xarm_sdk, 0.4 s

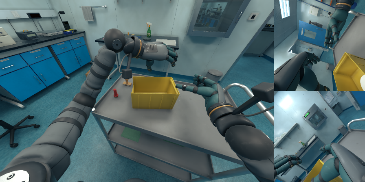R 474 -73 1065, 61 78 -12, 78 -62 -2, 96, tips 15 -12 123, 21 106 124, 4 106 125, -13 107 122, -28 104 102. L 524 44 1086, 62 -19 -76, -16 92 -36, 85, tips 15 4 124, 21 -97 125, 4 -97 125, -12 -98 122, -28 -98 105. Camera 134 26 1274, 71 24 -66, 32 -95 0
right.set_servo_cartesian([474.2, -72.8, 1064.8, -171.1, -83.1, 42.9])
right.set_gripper_position(850)
right.move_thumb(14.9, -12.0, 123.1)
right.move_index(21.1, 105.6, 124.2)
right.move_middle(3.9, 106.3, 125.3)
right.move_ring(-12.6, 106.7, 121.6)
right.move_little(-28.2, 104.4, 102.2)
left.set_servo_cartesian([523.7, 44.1, 1086.2, -154.8, 32.8, -156.1])
left.set_gripper_position(755)
left.move_thumb(15.0, 3.5, 124.4)
left.move_index(21.0, -96.6, 125.3)
left.move_middle(4.5, -97.0, 125.5)
left.move_ring(-12.3, -97.7, 121.6)
left.move_little(-28.3, -98.0, 105.3)

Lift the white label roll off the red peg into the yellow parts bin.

finish()
